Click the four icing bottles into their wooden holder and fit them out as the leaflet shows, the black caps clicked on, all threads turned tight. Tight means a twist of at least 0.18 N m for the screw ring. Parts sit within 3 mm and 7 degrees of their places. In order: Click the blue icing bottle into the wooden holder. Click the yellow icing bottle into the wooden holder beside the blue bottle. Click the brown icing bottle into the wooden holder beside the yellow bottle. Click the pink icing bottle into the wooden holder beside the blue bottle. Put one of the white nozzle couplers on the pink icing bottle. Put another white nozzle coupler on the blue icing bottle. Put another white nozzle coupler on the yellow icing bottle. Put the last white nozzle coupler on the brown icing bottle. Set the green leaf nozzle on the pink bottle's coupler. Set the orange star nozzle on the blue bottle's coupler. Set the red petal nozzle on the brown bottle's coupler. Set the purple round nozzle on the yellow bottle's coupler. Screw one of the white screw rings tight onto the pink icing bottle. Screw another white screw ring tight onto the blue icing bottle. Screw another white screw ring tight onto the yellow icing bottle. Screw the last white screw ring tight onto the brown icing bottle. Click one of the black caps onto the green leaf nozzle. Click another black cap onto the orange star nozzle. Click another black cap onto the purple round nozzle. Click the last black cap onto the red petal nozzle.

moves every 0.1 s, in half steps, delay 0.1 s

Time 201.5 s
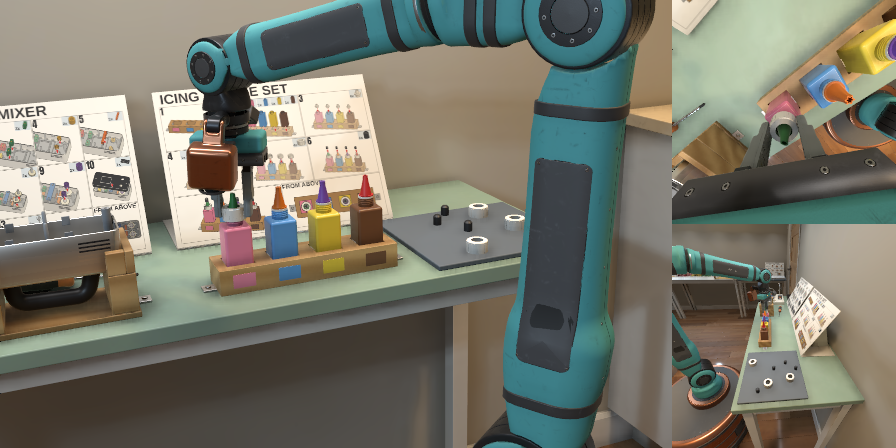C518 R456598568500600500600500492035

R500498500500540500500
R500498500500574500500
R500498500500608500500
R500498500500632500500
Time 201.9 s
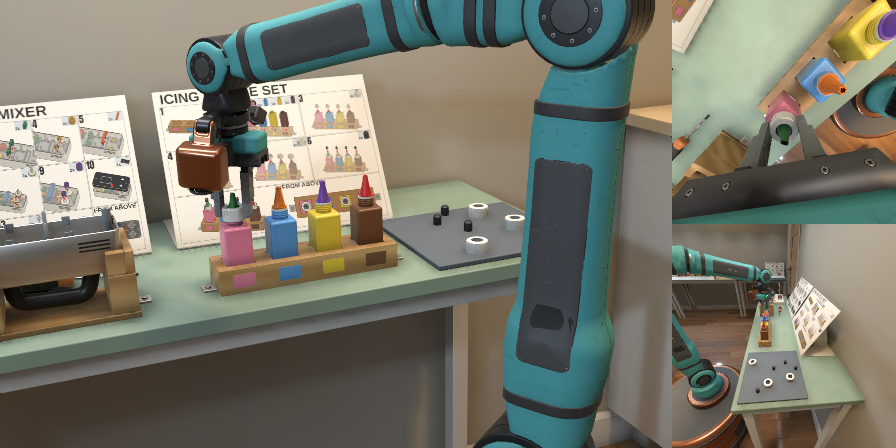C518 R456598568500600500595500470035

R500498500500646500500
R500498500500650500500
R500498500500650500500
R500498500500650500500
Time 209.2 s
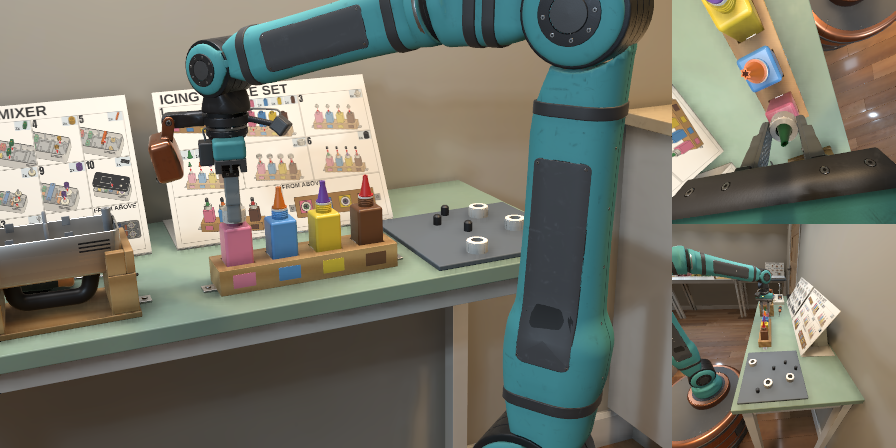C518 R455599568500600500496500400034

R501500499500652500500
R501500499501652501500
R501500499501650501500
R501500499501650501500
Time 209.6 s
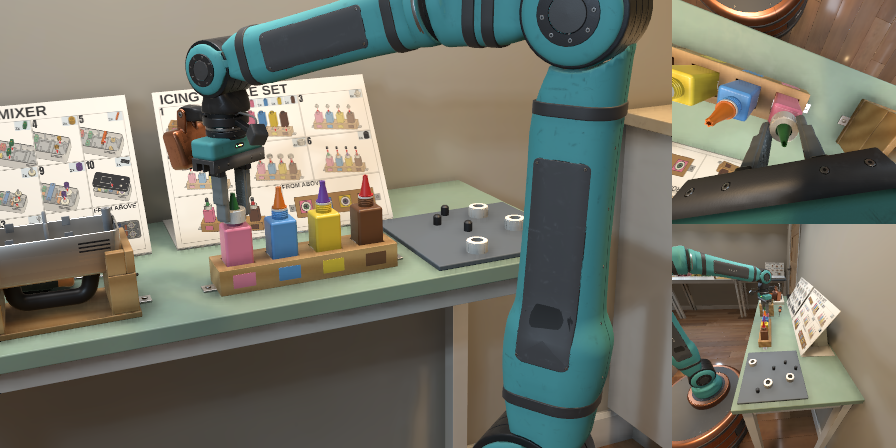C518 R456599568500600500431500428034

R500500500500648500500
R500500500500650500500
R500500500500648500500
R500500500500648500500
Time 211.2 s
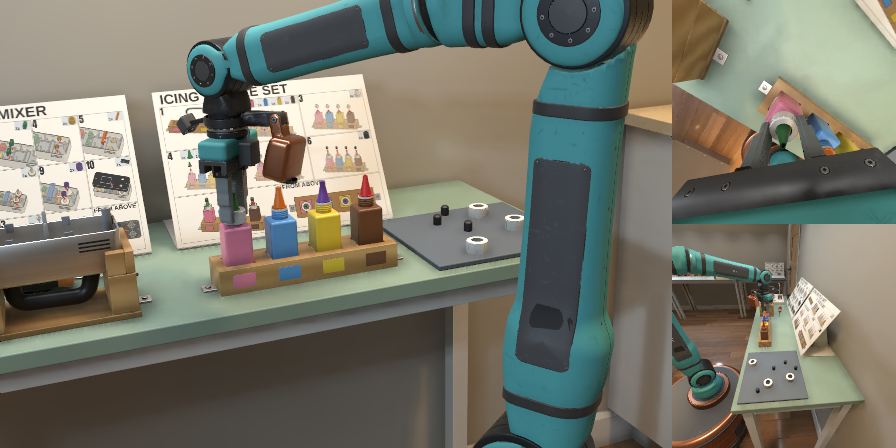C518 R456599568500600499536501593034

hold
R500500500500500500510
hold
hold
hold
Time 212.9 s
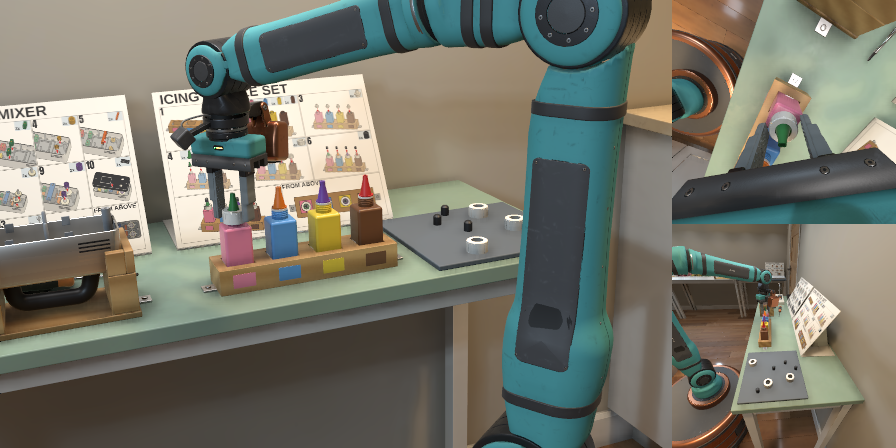C518 R455599568500600500408501540044

R501498499500350500500
R501498499500350500500
R501498499500352500500
R503496500500352500500
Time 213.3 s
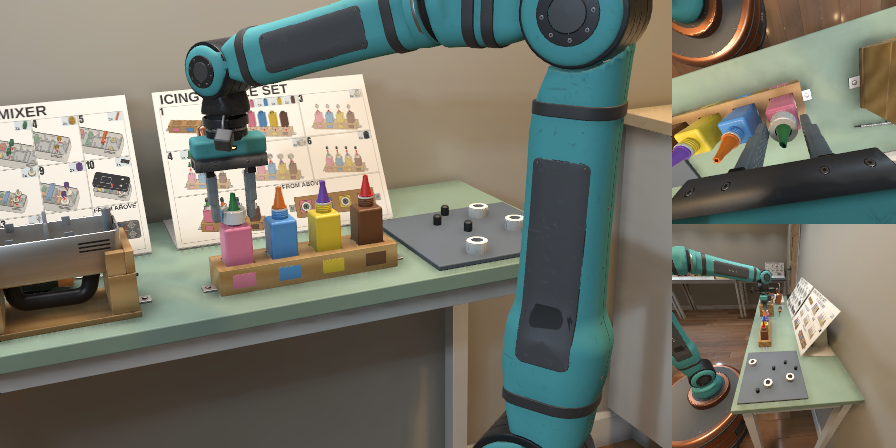C518 R455599568501600500408501460044

R503496500499352501500
R503498500499352501500
R501498499499352501500
R501498499500352500500
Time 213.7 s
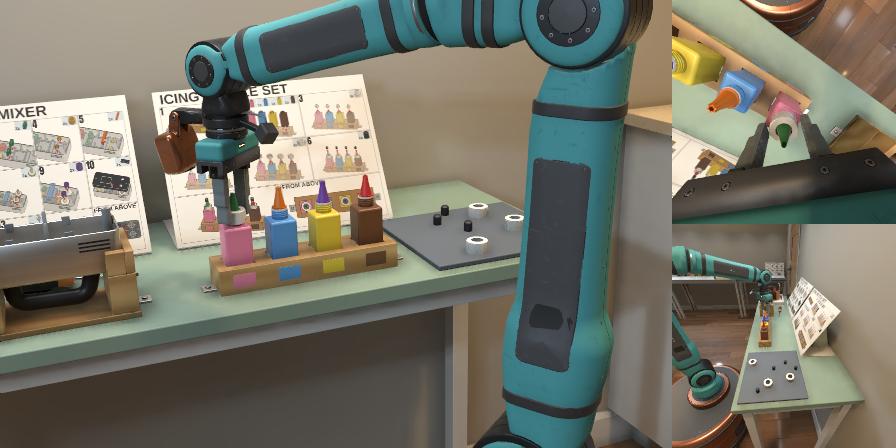C518 R455599568500600500477500403044

R501498499500352500500
R500498500500352500500
R500498500500352500500
R501498499499350501500
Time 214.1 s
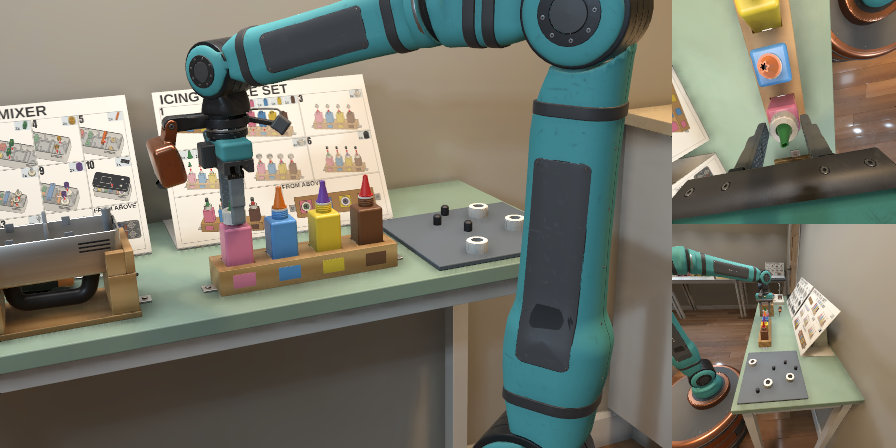C518 R455599568500600500555500417044

R501498499500362500500
R503498500500380500500
R503498500500412500460
R501498499500448500460
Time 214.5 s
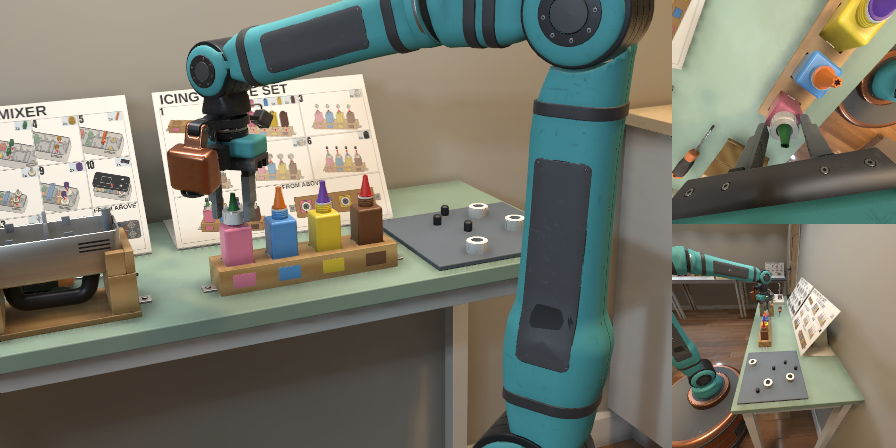C518 R455599568500600500595501470044

R501498499499478499464
hold
R501498499500514500500
R501498499500542500500
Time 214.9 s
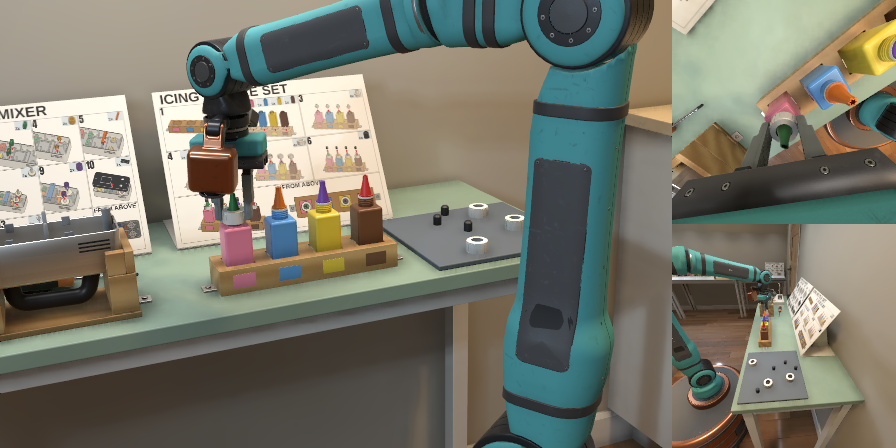C518 R456599568500600500600500492035

R500498500500578500500
R500498500500610500500
R500498500500630500500
R500498500500642500500
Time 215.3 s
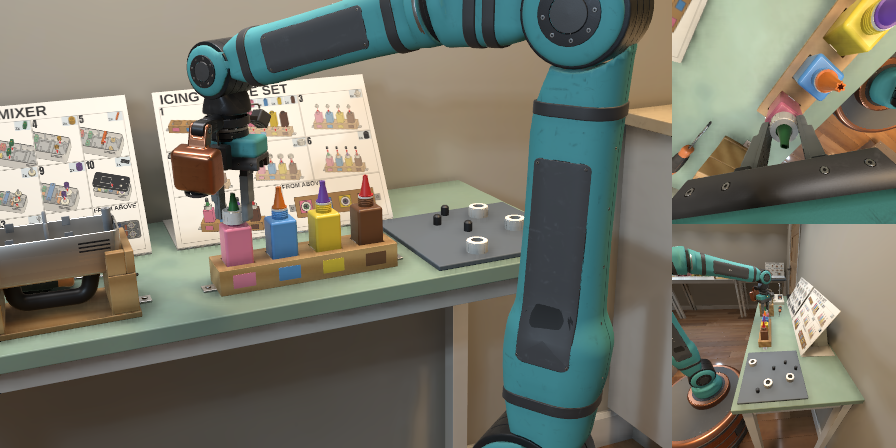C518 R456599568500600500592500460035

R500498500500646500500
R500498500500648500500
R500498500500648500500
R500498500500648500500
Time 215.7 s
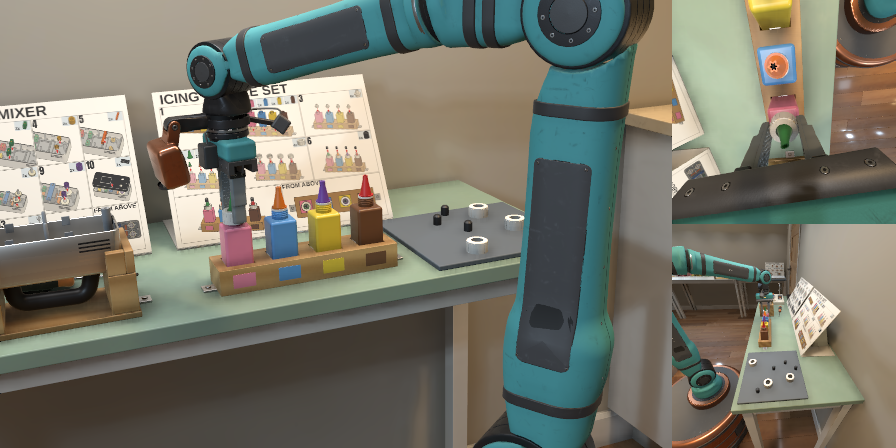C518 R456599568500600500537500407035

R500498500500648500500
R500498500500648500500
R500498500500648500500
R500498500500648500500
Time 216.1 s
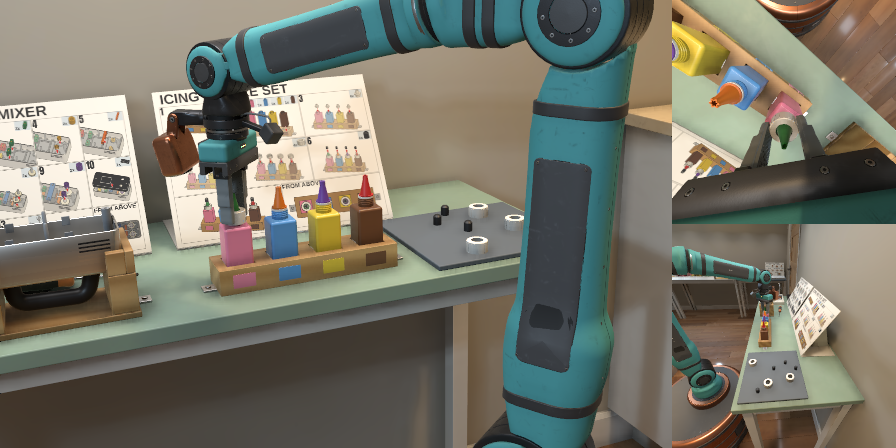C518 R456599568500600500449500414035

R500498500500648500500
R500498500500648500500
R500498500500648500500
R500498500500648500500
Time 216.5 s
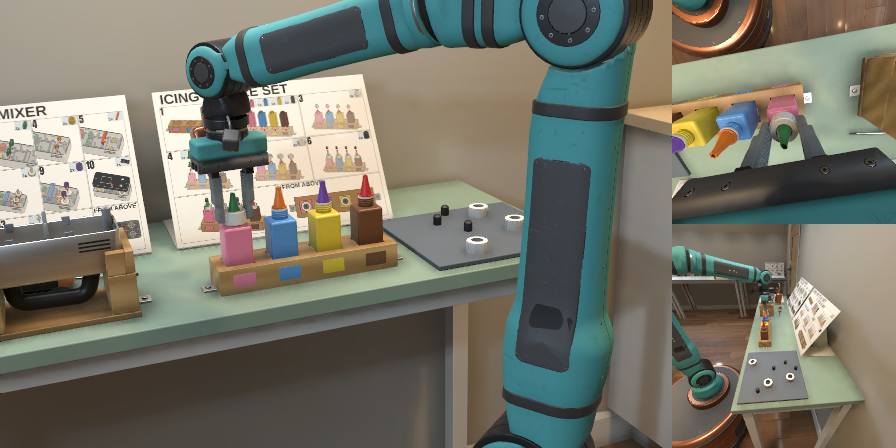C518 R456600568500600500405500469035

R500498500500648500500
R500498500500650500500
R500498500500648500500
R500498500500638500500
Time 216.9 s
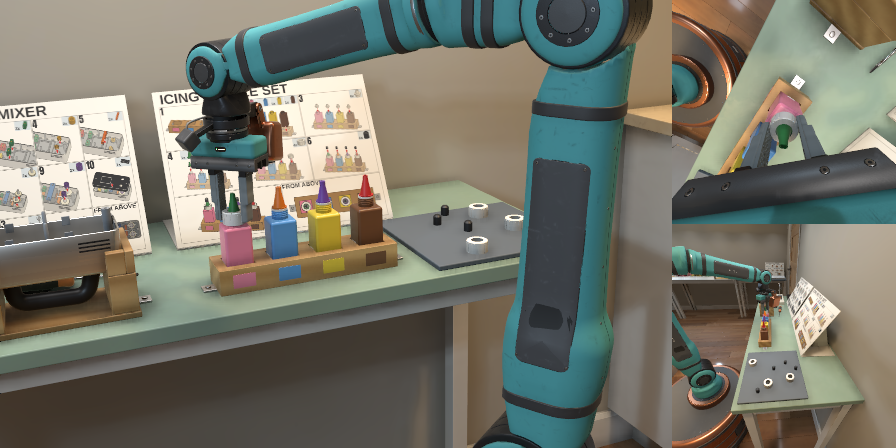C518 R456600568500600500412500547035

R500498500501622499500
R500498500500592500500
hold
hold
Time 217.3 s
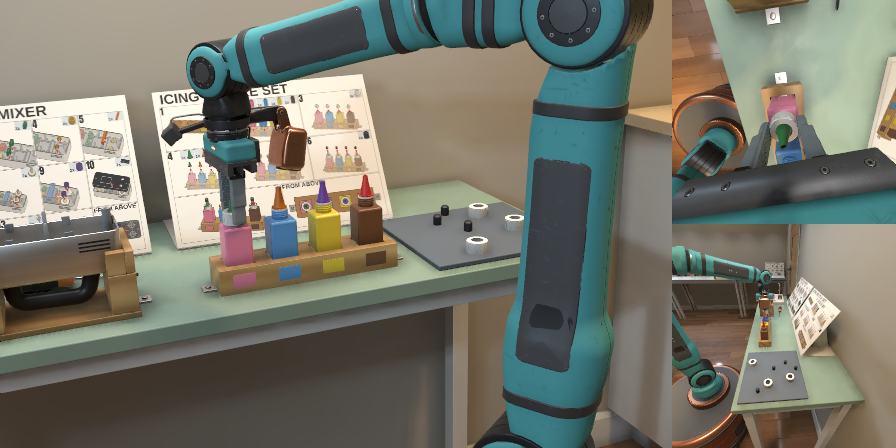C518 R456600568500600500465500594036

R500498500500508500500
hold
hold
R500498500500514500500
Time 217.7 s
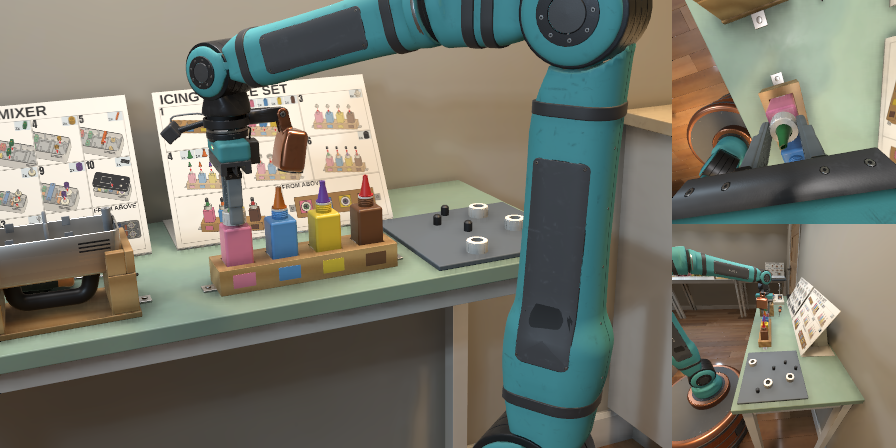C518 R455600568500600500471500596035

R500498500500524500500
R500498500500534500500
R501498499500536500500
R503498500500528500500
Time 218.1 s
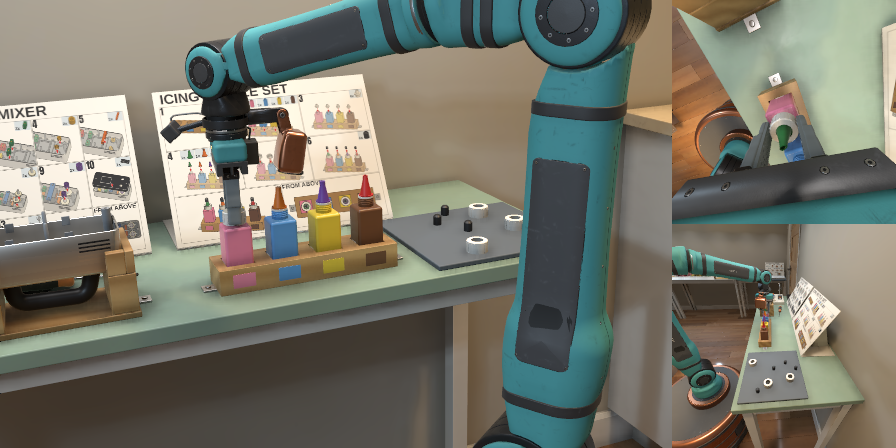C518 R455600568500600500483500599035

R503498500500520500500
hold
hold
hold
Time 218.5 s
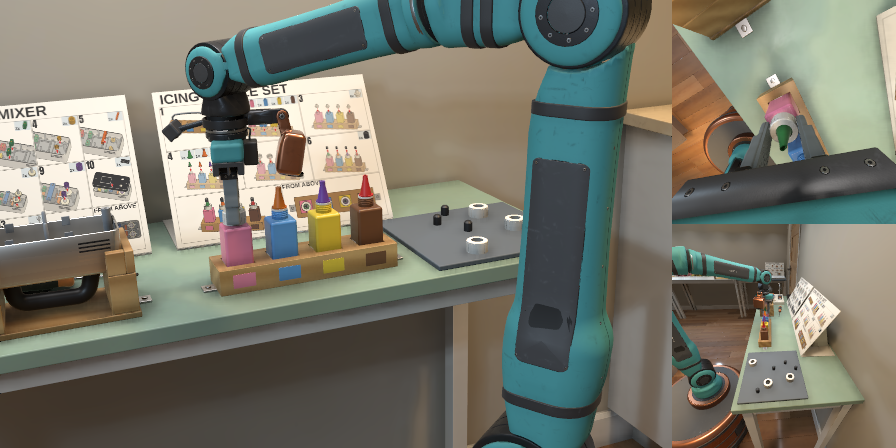C518 R455600568500600500490500600035

R503498500500504500510
hold
hold
hold
hold
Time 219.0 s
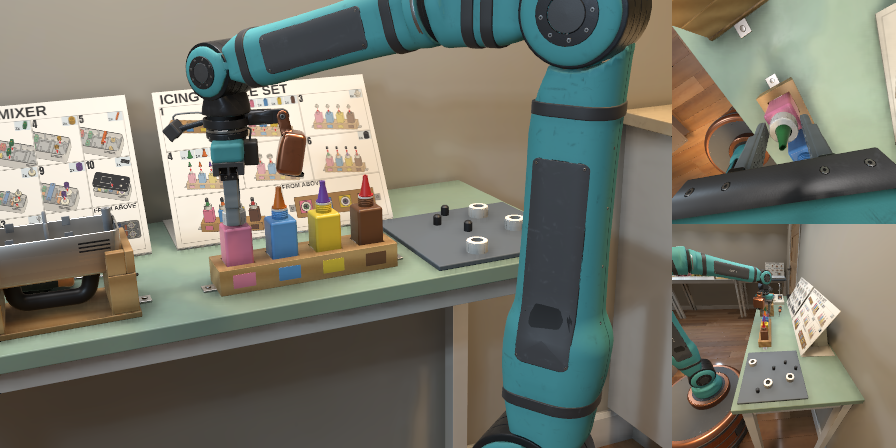C518 R455600568500600500491500600045

hold
R501476499
R508454500500496500500
R533430506500484500500
R567422513500464500500
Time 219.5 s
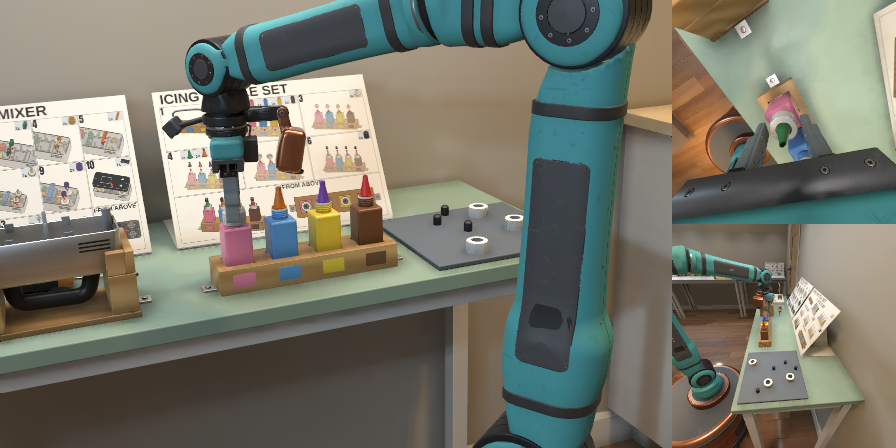C518 R455597568500600500492500600045

R607428523500438500500
R638442530500416500500
R657460534500402500500
R664474535500396500500
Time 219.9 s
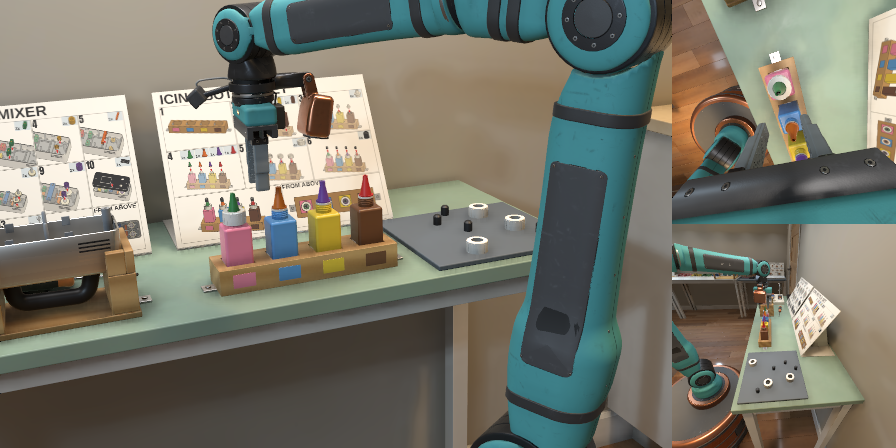C518 R472585571500600499459501591045

R666486536500394500500
R666496536501394499503
R663504536503396500500
R661512535503396500500
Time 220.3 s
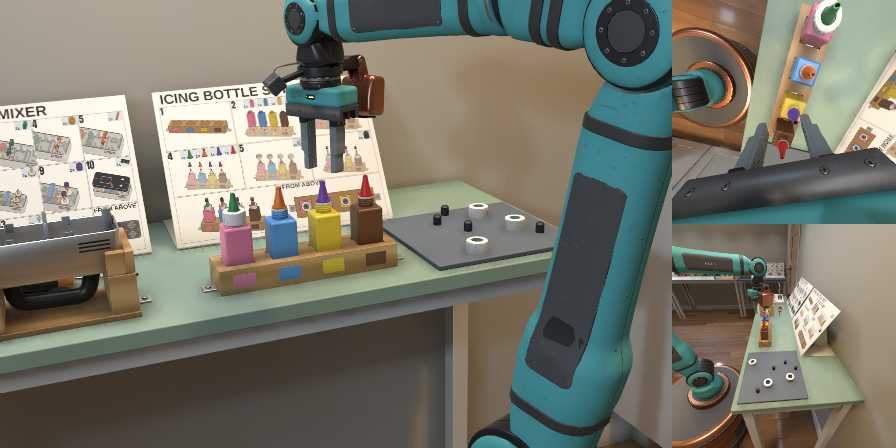C518 R498583577500600499415500553048

R657518534503398500500
R657526534503398497500
R654534534503400497500
R653544532503398497500
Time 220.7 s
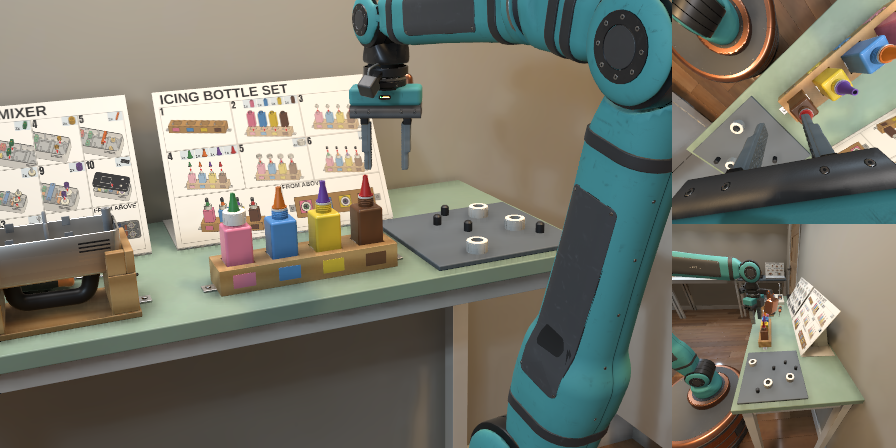C518 R522586583499600500400499500048

R647556530501398499500
R637576529501398499500
R621590525501404499500
R590596518501422499500
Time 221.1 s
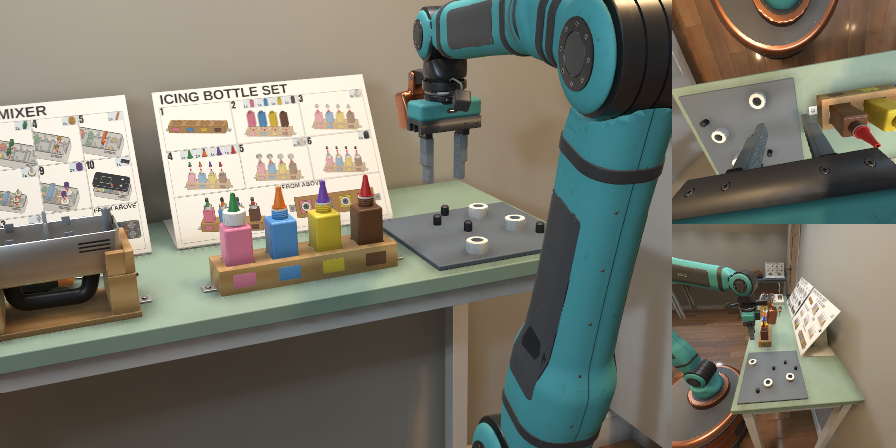C518 R542593587499600500412499453048

R557588512501444499500
R528568505
R513548501500486497500
R504532498
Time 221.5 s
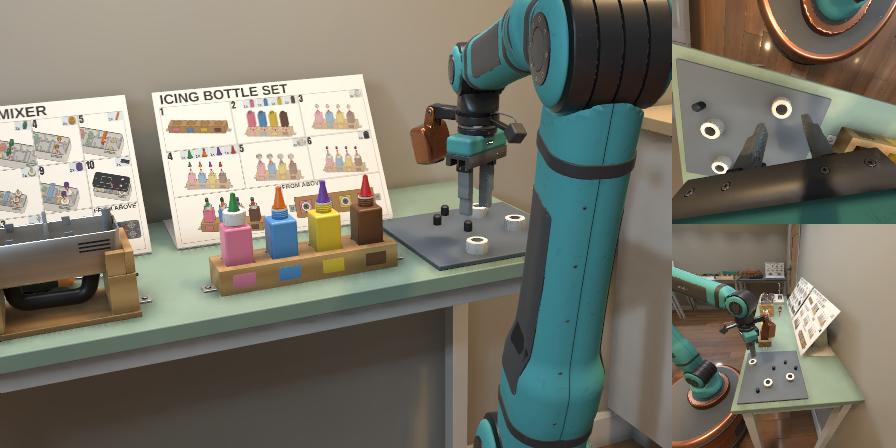C518 R554608590499600500435499424048

R501524499
R501518499
R501512499
hold
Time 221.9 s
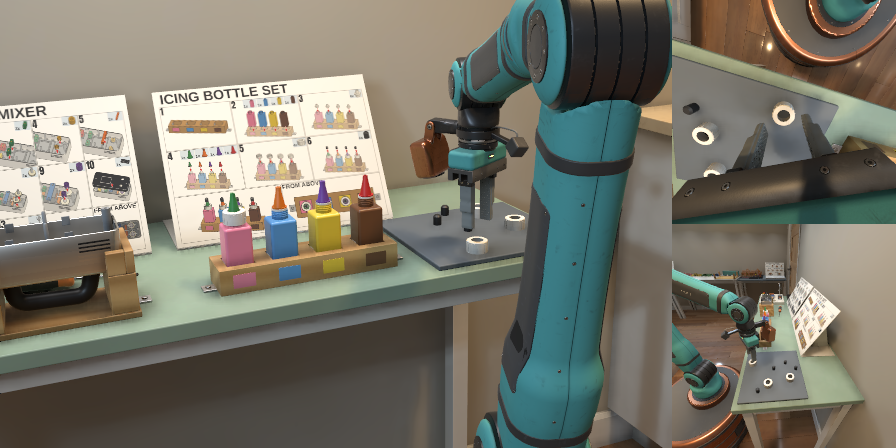C518 R554613590500600500436500423048

hold
hold
R501514499
R501528499
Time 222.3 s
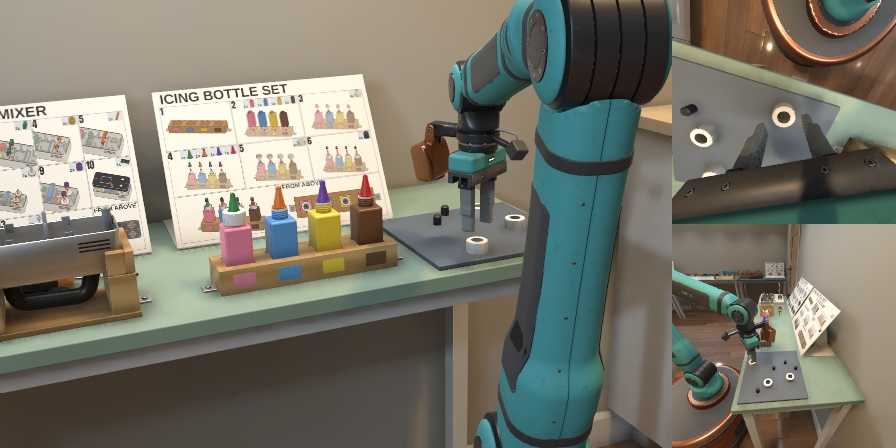C518 R554614590500600500436500423048

R501542499
R501544499
R501538499
R501530499
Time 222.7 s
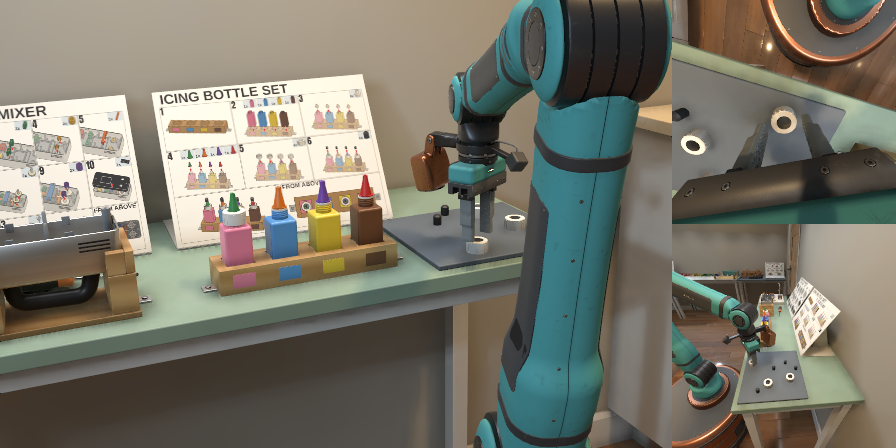C518 R554620590500600500436500423048

R501518499
hold
hold
R500498497501500501460
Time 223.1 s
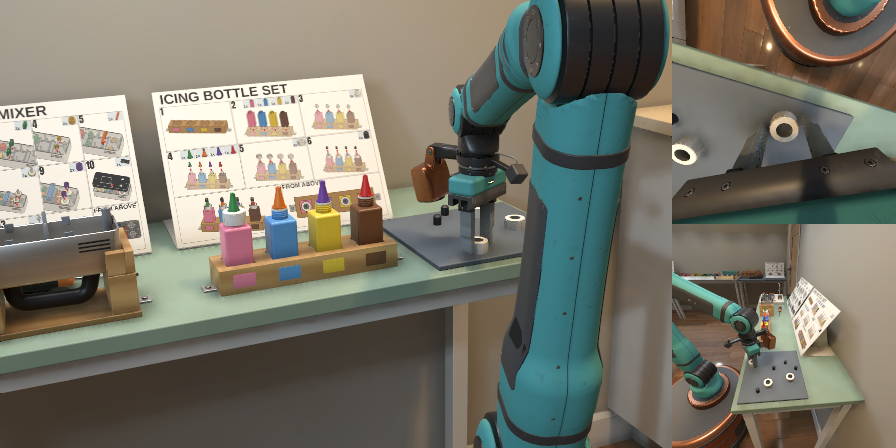C518 R554623590500600500436500423048

R501498499501500501460
R501498499500500500465
hold
hold
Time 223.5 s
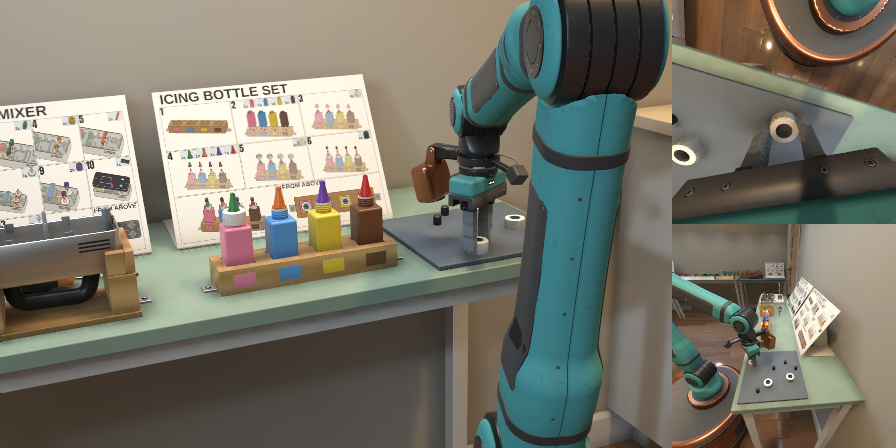C518 R554623590500600500436500423034

hold
hold
R498484487501496501500
R491466475501488501500
R463438455501464501500
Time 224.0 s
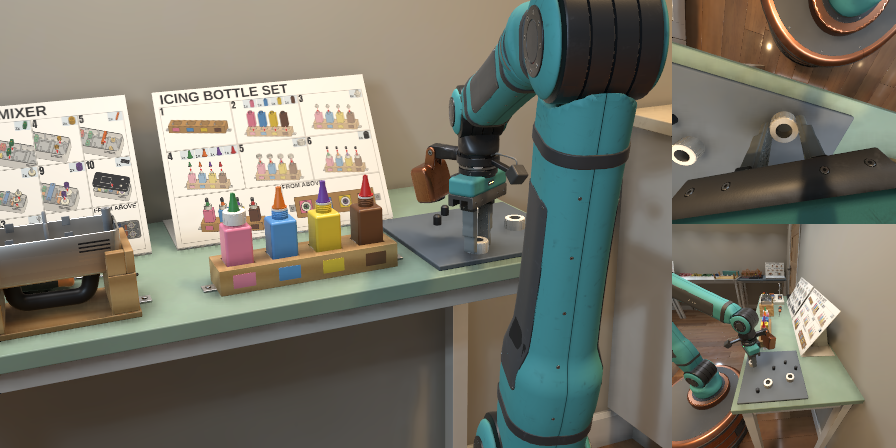C518 R554623590500600500436500423034

R427418440500438500500
R393408436500410500500
R370404440500392500500
R361408447499382501500
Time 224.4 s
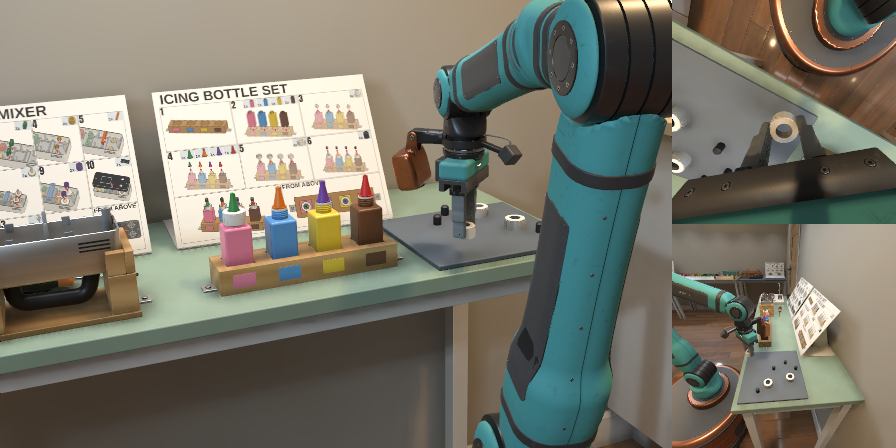C518 R543610581501600501466501406034

R355412456499380501500
R351416460496380502500
R346418466496378502500
R339420471497376500500
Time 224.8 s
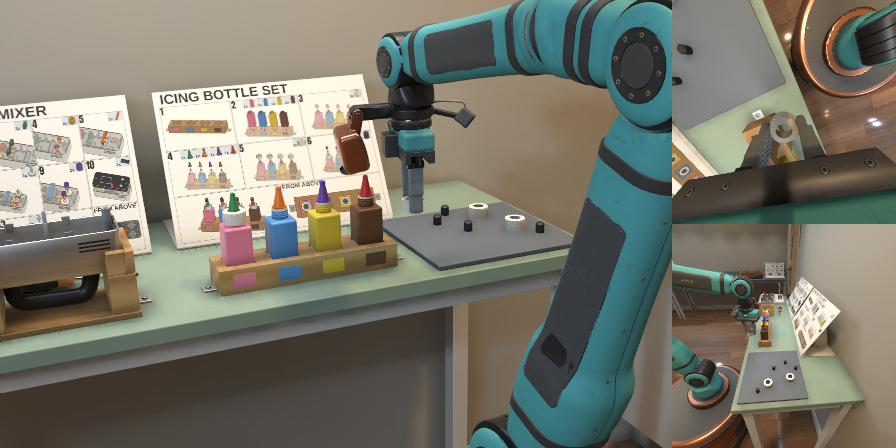C518 R520597574501600501531501405034

R334422477499372501500
R330426484499370501500
R327434492497370503500
R343452504497370500500
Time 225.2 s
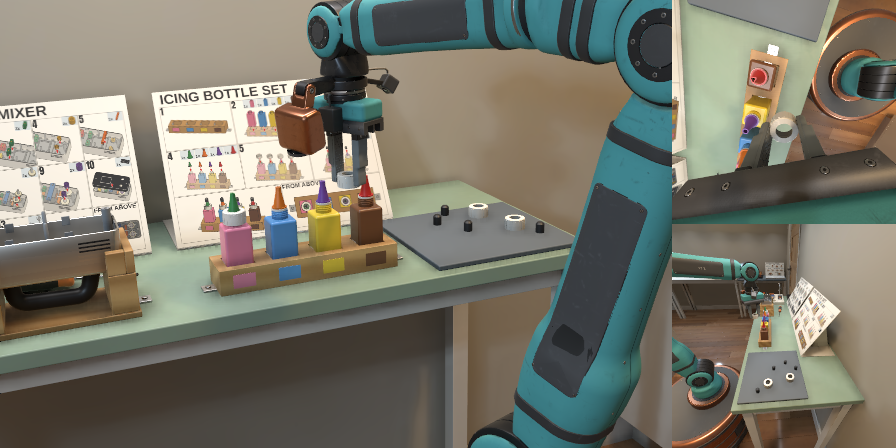C518 R498586571501600501580500440034

R371476519499370501500
R412500525499372501500
R453516519499376501500
R481522509500396500500
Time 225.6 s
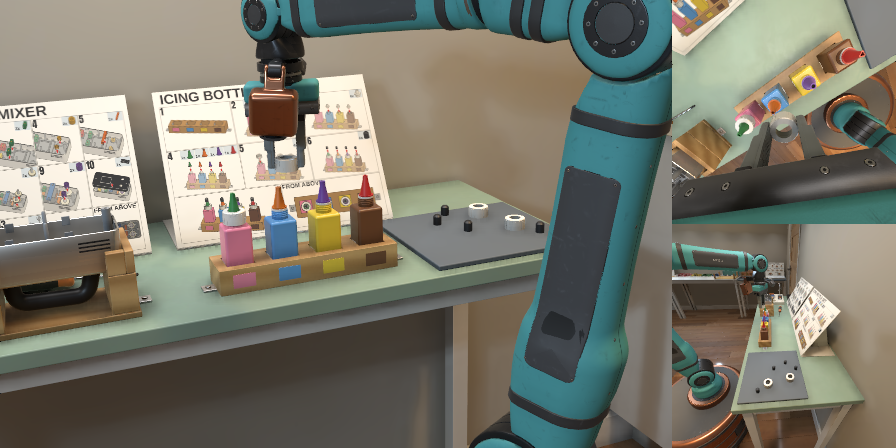C518 R474581573500600500599500515034

R496522502501424501500
R500518500501456501500
R501516499500478500500
R501510499
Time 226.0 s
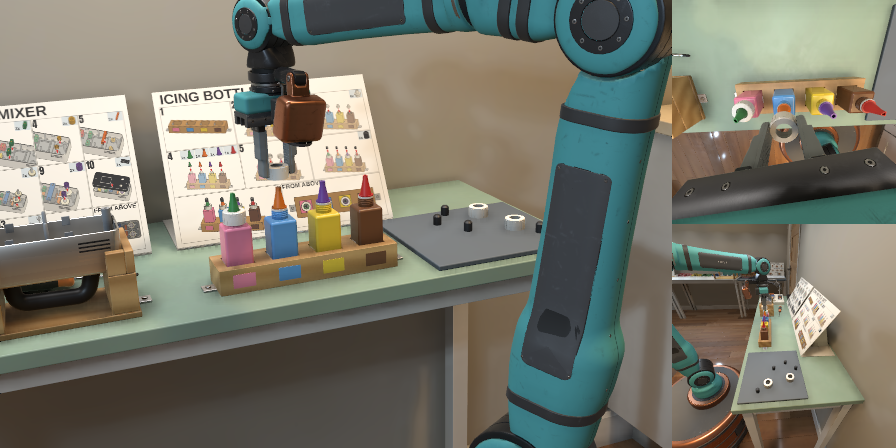C518 R473584574500600500584500554034

hold
hold
hold
R501510499
R500524500
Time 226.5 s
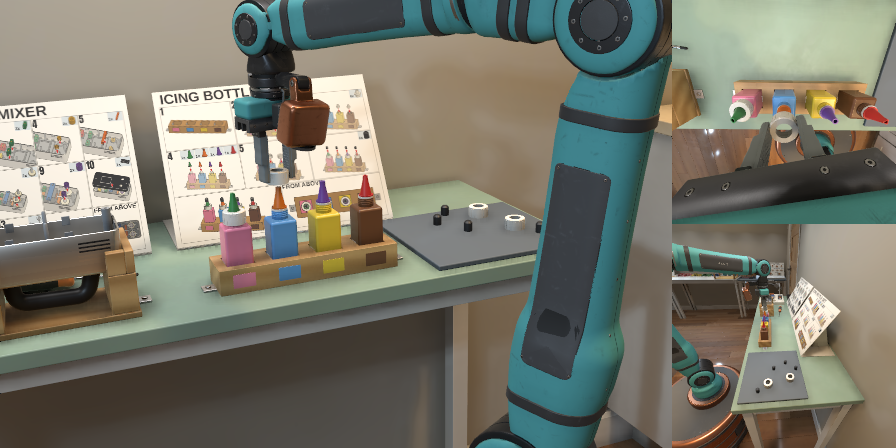C518 R473586574500600500583500556034

R500538500
R500542500
R501540499
R503534497
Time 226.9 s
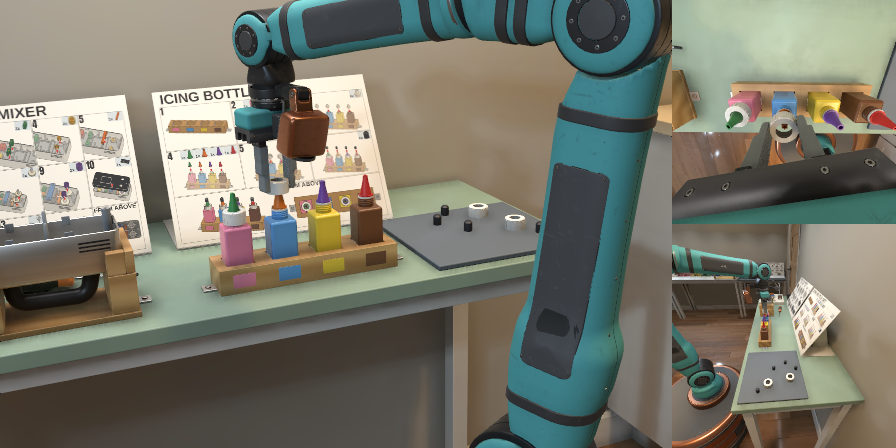C518 R473592574500600500583500556034

R501524499
R501518499
R501514499
R501510499
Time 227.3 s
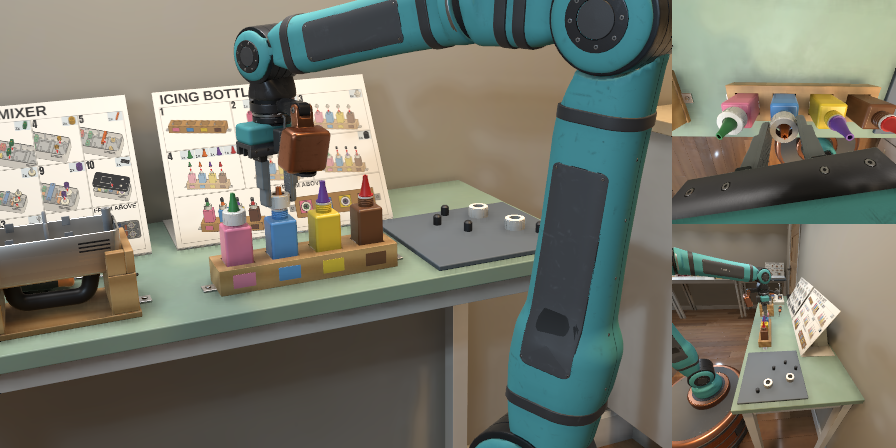C518 R473596574500600500583500556034

R501508499
R500506500
hold
hold
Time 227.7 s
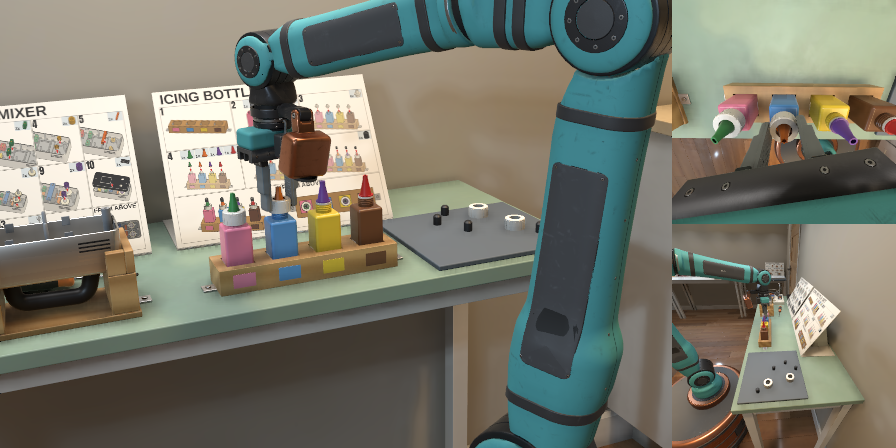C518 R473597574500600500583500556034

R500502500500526500500
R500502500500556500500
R500502500501594501500
R501502499501622501500
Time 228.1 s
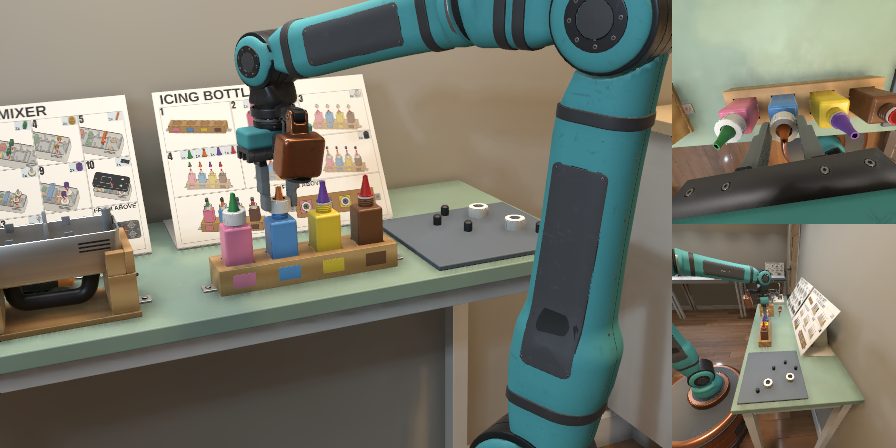C518 R473597574500600500593500536034

R501502499500638500500
R500502500500646500500
R500502500500648500500
R500502500500650500500
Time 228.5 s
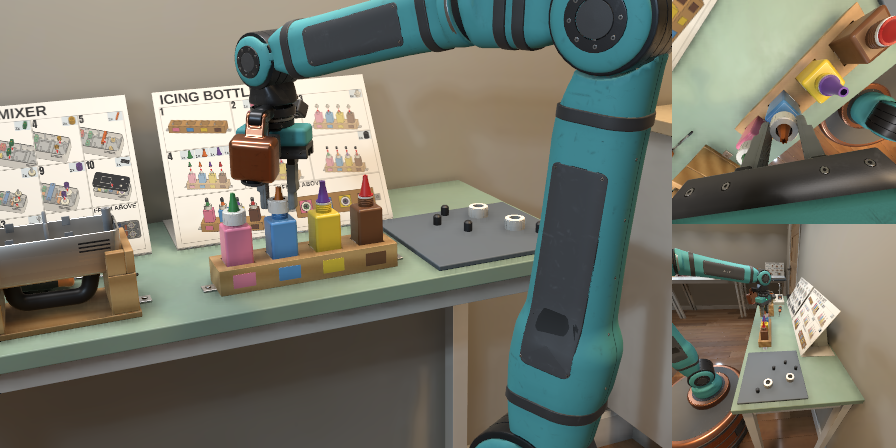C518 R473597574500600500595500470034

R500502500500650500500
R500502500500650500500
R500502500500648500500
R500502500500648500500
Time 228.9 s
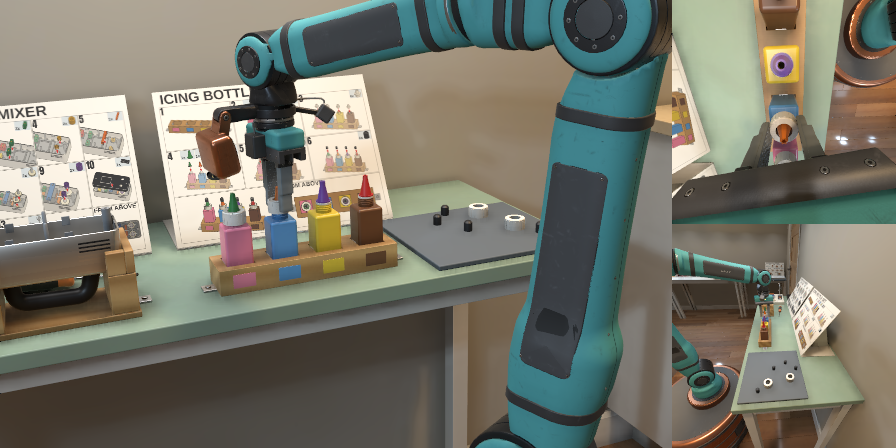C518 R473597574500600500543500410034

R500502500500650500500
R500502500500650500500
R500502500500650500500
R500502500500650500500
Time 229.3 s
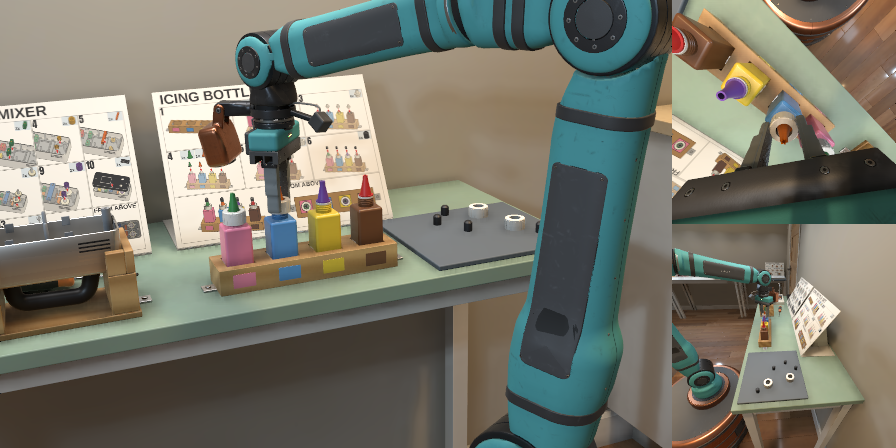C518 R473598574500600500464500407034

R500502500500650500500
R500502500500650500500
R500500500500648500500
R500500500500648500500
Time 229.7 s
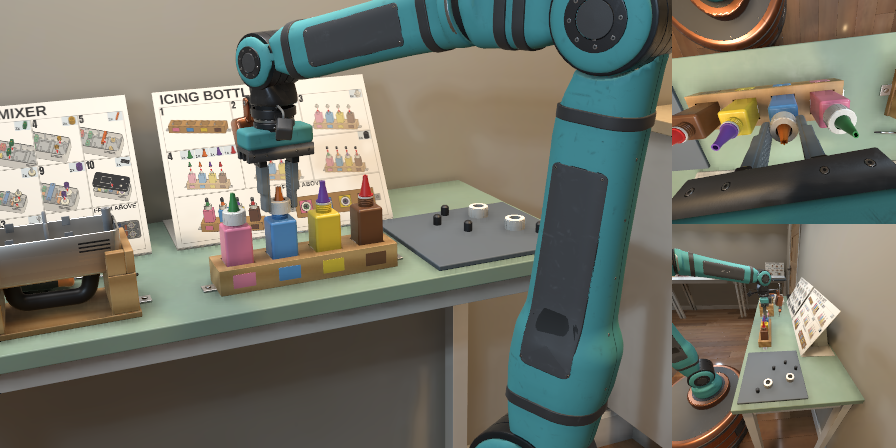C518 R473598574500600500404500473034

R500500500500648500500
R500500500500650500500
R500500500500650500500
R500500500500650500500
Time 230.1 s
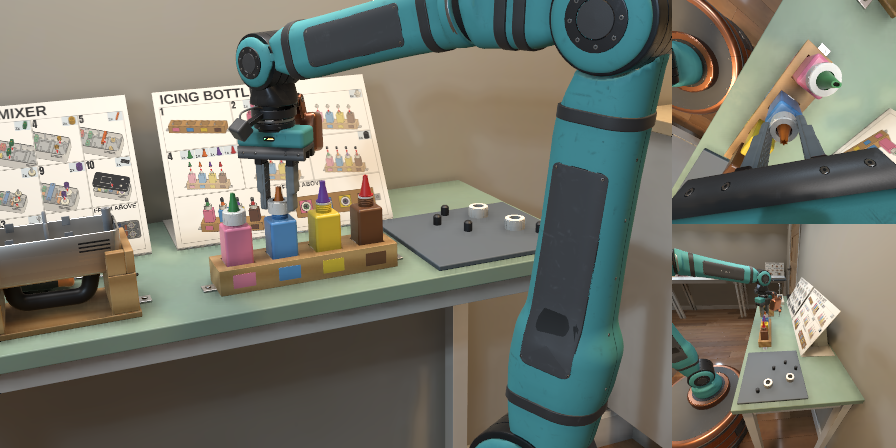C518 R473598574500600500414500552034

R500500500500650500500
R500500500500650500500
R500500500500650500500
R500500500500646500500
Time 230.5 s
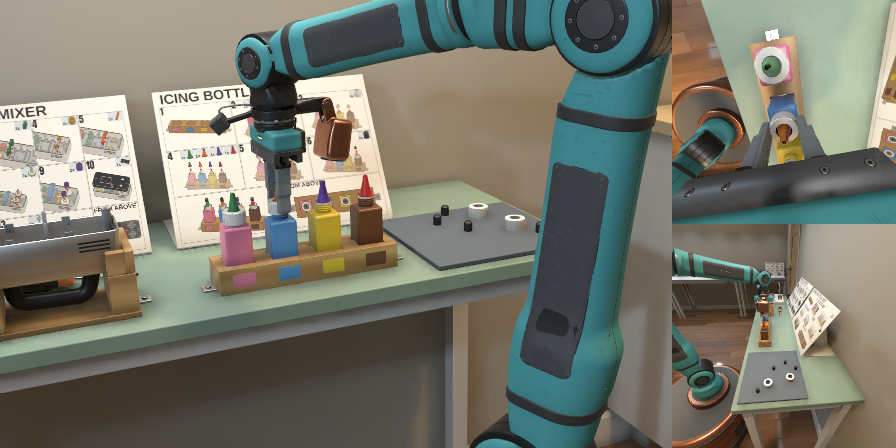C518 R473598574500600500469500595034

R500500500500630500500
R500500500500606500500
R500500500500570500500
hold
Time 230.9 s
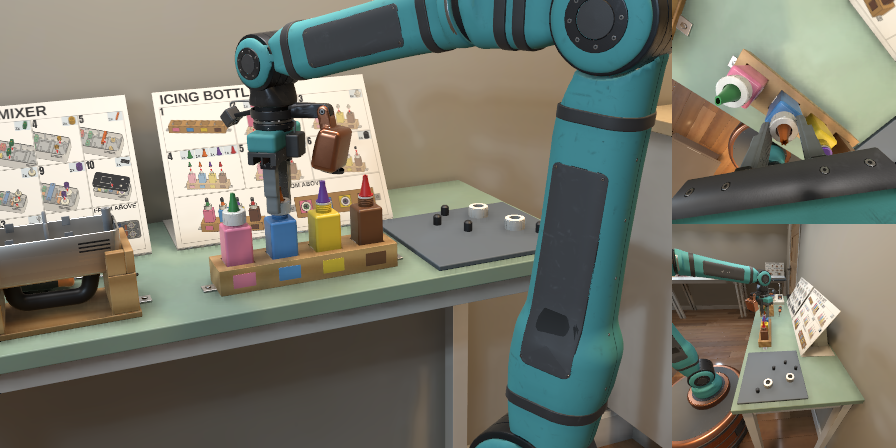C518 R473598574500600500537500593034

hold
hold
hold
R500500500500500500510
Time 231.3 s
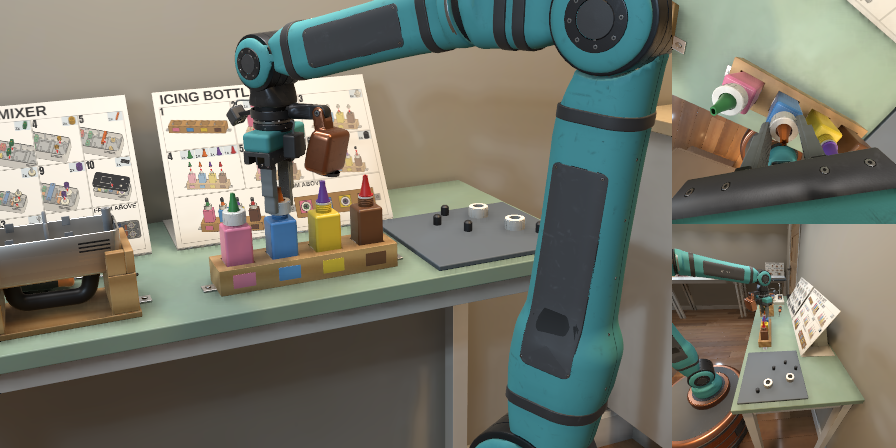C518 R473598574500600500547500588034

hold
hold
hold
R503496497500496500500
R503496497499474501500
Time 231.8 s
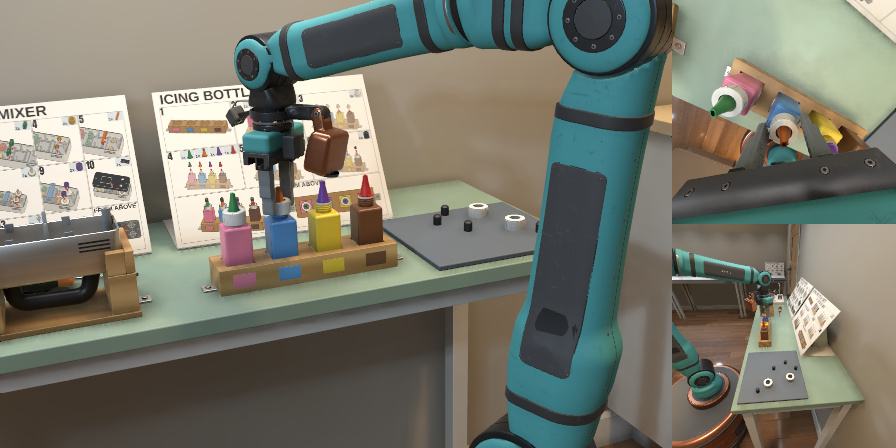C518 R473598574500600500547500588044

R501496499499446501500
R501498499500408500500
R501498499500380500500
R501498499500362500500
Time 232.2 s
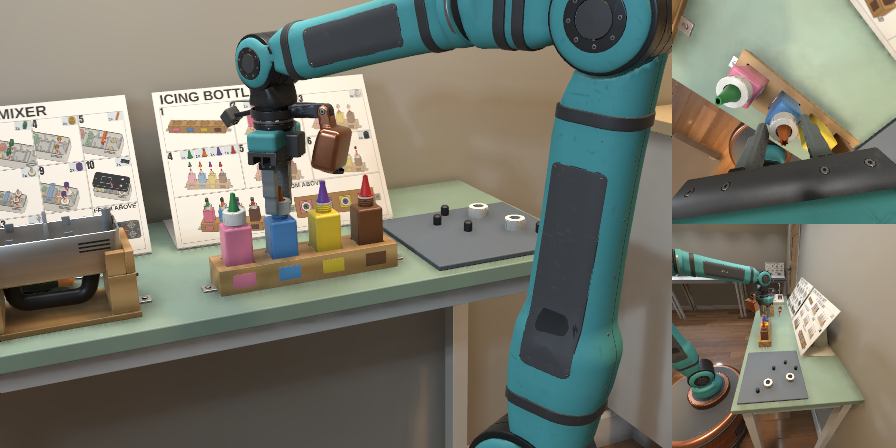C518 R473598574500600500517500599044

R501498499500354500500
R501498499500352500500
R501498499500352500500
R501498499500352500500
